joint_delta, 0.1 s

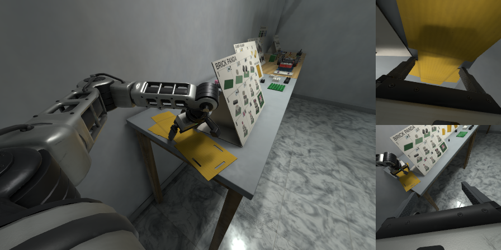R joints 58 60 -4 139 -85 89 27, 349 -180 254, 64 55 -54, 67 -74 3, 110. L joints 87 55 -88 114 -115 111 131, 426 320 18, 12 49 -86, -97 25 0, 109. Torso joints 254. Base. Head 38 36. Camera 109 54 344, 64 50 -58, 61 -79 0

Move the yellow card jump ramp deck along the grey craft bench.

R492501504503498497499500 L503500500500503502499501 T502 B500500500
